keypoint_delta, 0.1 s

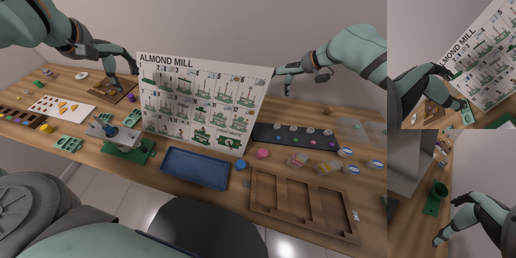R 297 357 412, -1 100 0, -75 -1 66, 81, tips 12 -11 103, 19 88 105, 5 90 105. L -195 212 309, 0 100 0, -28 0 -96, 60, tips 13 -3 104, 20 -76 105, 5 -76 105. Base. Head 17 46. Camera 469, -5 84 55, 100 6 0

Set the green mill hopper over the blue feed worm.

R463508512500500500500499501t500501501i500502500m500500500 L500500500501500505499500496t500500500i500500500m500500500
